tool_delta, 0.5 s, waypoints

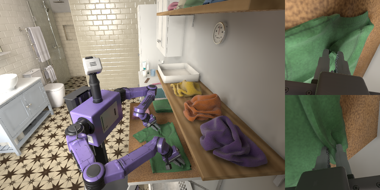R 199 758 566, 64 77 4, 77 -64 5, 16. L 91 758 869, 64 77 4, 76 -64 5, 16. Base. Camera 1647, -2 47 88, 100 3 0

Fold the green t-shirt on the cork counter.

R505499442527501501500 L495506447546500500500 B500500500
